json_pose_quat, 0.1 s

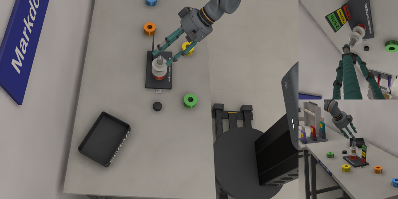R 543 -195 1002, 63 23 -74, -69 -25 -68, 61. Camera 580 433 1902, 1 -44 -90, -100 -5 2
{"arm": {"position": [0.543, -0.195, 1.002], "rotation": [0.297, -0.764, 0.534, -0.208], "gripper": 0.061}}

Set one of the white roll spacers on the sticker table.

{"arm": {"position": [0.555, -0.206, 0.968], "rotation": [0.295, -0.757, 0.544, -0.211]}}
